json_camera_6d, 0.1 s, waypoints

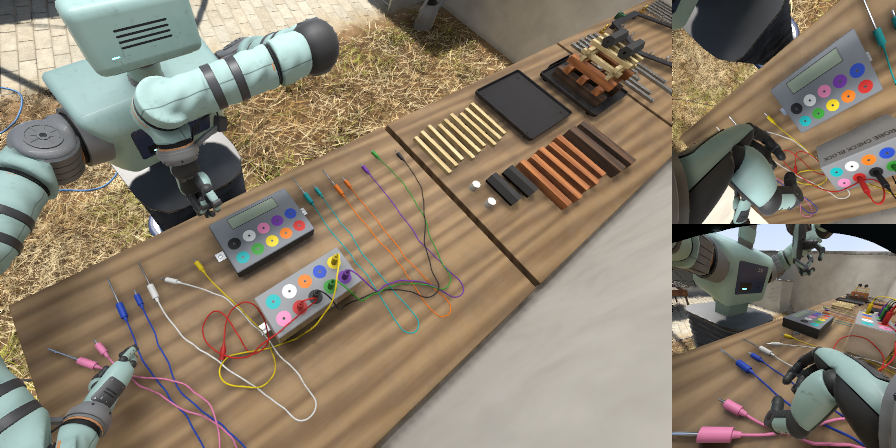R -428 265 604, -56 -1 83, 64 -64 43, 10, tips 14 23 90, 14 56 92, 5 37 62. L -228 -17 594, 55 83 10, 58 -29 -76, 10, tips 14 -23 91, 15 -56 92, 5 -36 62. Base. Camera 1584, 14 -46 -88
{"right": {"position": [-0.428, 0.265, 0.604], "rotation": [-0.523, -0.769, -0.367, 0.639, -0.639, 0.428], "gripper": 0.010, "thumb": [0.014, 0.023, 0.090], "index": [0.014, 0.056, 0.092], "middle": [0.005, 0.037, 0.062]}, "left": {"position": [-0.228, -0.017, 0.594], "rotation": [0.597, -0.481, 0.642, 0.580, -0.294, -0.760], "gripper": 0.010, "thumb": [0.014, -0.023, 0.091], "index": [0.015, -0.056, 0.092], "middle": [0.005, -0.036, 0.062]}, "base": [0.000, 0.000, 0.000]}

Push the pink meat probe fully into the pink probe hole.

{"right": {"position": [-0.437, 0.273, 0.604], "rotation": [-0.536, -0.765, -0.358, 0.640, -0.644, 0.418], "gripper": 0.011, "thumb": [0.013, 0.024, 0.090], "index": [0.015, 0.056, 0.091], "middle": [0.005, 0.037, 0.062]}, "left": {"position": [-0.238, -0.010, 0.590], "rotation": [0.594, -0.490, 0.638, 0.575, -0.295, -0.763], "gripper": 0.010, "thumb": [0.014, -0.024, 0.091], "index": [0.014, -0.055, 0.092], "middle": [0.005, -0.036, 0.062]}, "base": [-0.002, -0.045, 0.003]}
